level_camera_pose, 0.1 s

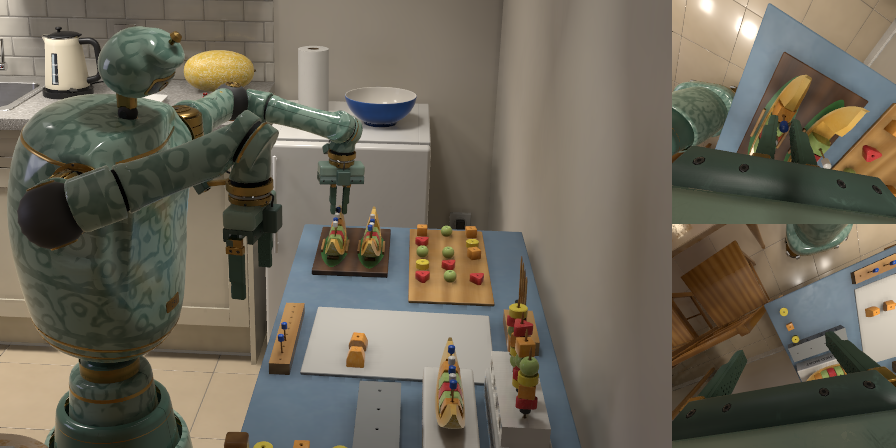R -123 591 1289, 0 100 0, 25 0 97, 110. L 12 824 2198, -5 100 1, 98 5 17, 18. Base. Camera 1721, 0 37 93, 100 -1 0
R469648572500600500525500597110 L503706799495600501598505517018 B500500500

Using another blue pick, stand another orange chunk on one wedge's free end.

L503703799
